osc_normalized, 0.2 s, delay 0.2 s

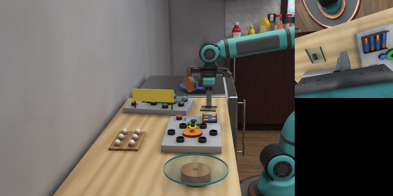R 359 71 931, 0 1 -100, -10 100 1, 0. Camera 142 1534 1392, 31 -91 -28, -95 -31 -6

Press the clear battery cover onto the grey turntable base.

[0.039, -0.228, -0.044, 0.007, 0.001, -0.038, 0.65]
